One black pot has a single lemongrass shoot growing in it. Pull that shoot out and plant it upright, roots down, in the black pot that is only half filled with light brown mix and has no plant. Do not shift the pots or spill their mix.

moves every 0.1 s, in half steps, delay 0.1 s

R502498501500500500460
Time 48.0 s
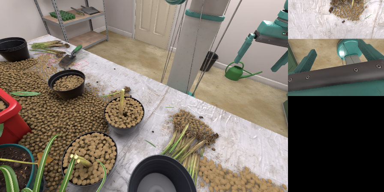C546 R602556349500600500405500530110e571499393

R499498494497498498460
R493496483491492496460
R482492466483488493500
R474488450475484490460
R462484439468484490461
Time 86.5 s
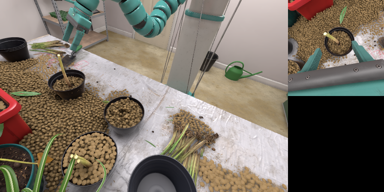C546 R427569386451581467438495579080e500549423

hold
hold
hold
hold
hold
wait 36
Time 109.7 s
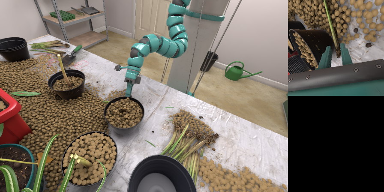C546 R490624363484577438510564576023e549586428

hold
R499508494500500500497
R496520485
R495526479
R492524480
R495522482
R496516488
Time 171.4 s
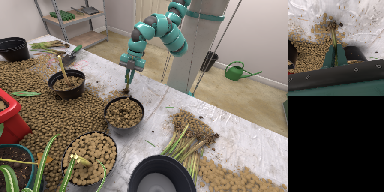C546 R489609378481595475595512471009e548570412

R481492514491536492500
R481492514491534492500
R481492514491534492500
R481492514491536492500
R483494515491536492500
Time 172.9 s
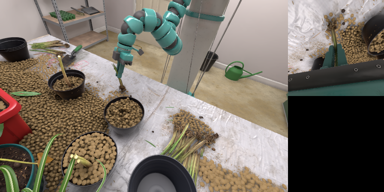C546 R477607385479594473555488417009e539568415

hold
hold
hold
hold
hold
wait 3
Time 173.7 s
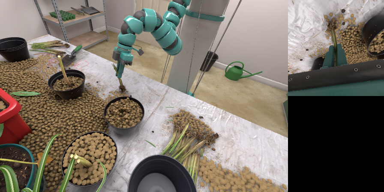C546 R477607385479594473555488417009e539568415

hold
hold
hold
hold
hold
hold
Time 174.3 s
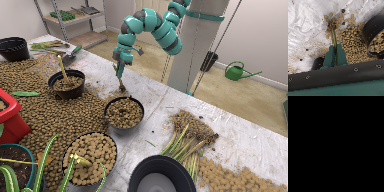C546 R477607385479594473555488417009e539568415

hold
hold
hold
hold
hold
hold
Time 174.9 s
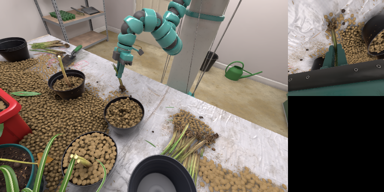C546 R477607385479594473555488417009e539568415

hold
hold
hold
hold
hold
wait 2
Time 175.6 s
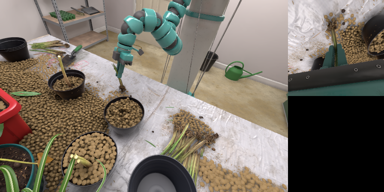C546 R477607385479594473555488417009e539568415

hold
hold
hold
hold
hold
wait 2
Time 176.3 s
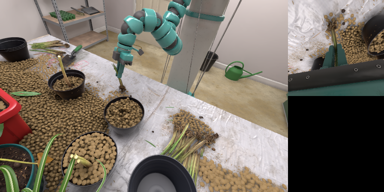C546 R477607385479594473555488417009e539568415

hold
hold
hold
hold
hold
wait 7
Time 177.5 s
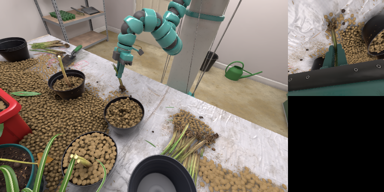C546 R477607385479594473555488417009e539568415

hold
hold
hold
hold
hold
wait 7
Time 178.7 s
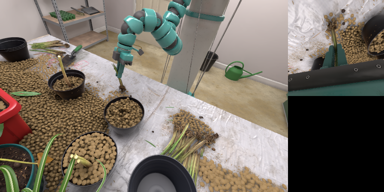C546 R477607385479594473555488417009e539568415

hold
hold
hold
hold
hold
hold
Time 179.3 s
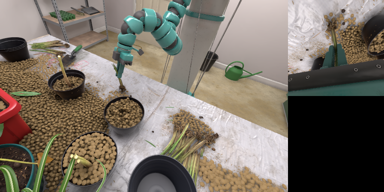C546 R477607385479594473555488417009e539568415

hold
hold
hold
hold
hold
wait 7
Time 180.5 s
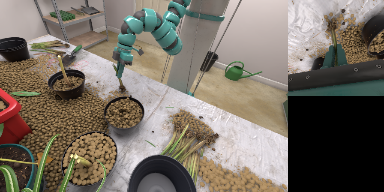C546 R477607385479594473555488417009e539568415

hold
hold
hold
hold
hold
hold
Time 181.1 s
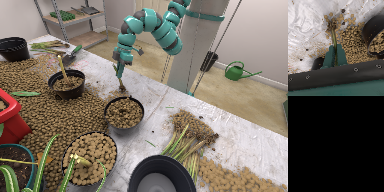C546 R477607385479594473555488417009e539568415

hold
hold
hold
hold
hold
hold
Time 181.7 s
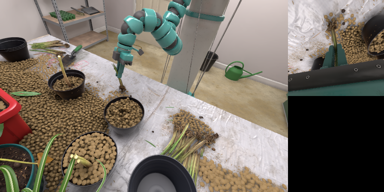C546 R477607385479594473555488417009e539568415

hold
hold
hold
R512500508
R523502513
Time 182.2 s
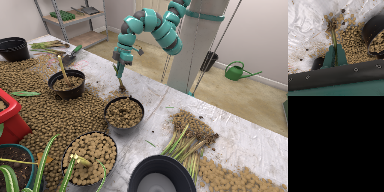C546 R478607386479594473555488417009e540568415

R534504518
R537508521
R530510516
R518510510
R498510499503502502500
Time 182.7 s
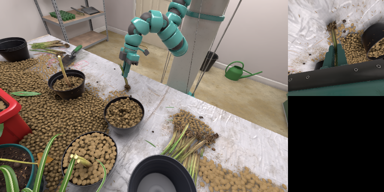C546 R485609390479594472555488417009e548569415

R485512490505502503500
R473514483505502503500
R468514480505502503500
R469516478502500504500
R470516480501496503500
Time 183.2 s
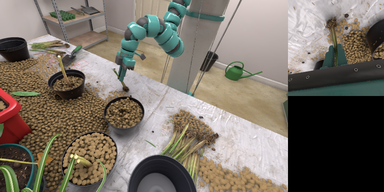C546 R477613385476594477553494416009e542573415

R474518482501494503500
R474518485499494504500
R479522485499494504500
R484526489501494503500
R484526491501494503500
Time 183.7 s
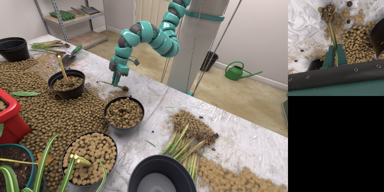C546 R471620381475594477558496419009e535577416

R487526491499496504500
R490528490499496504500
R490530493499496504497
R489532495
R492532494498498503500
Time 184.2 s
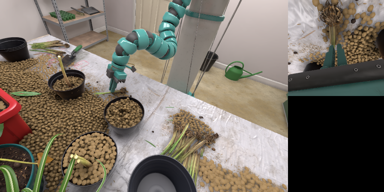C546 R467628378473593477561498421000e532583417

R493526495498498503500
R498516499
hold
hold
R502498501
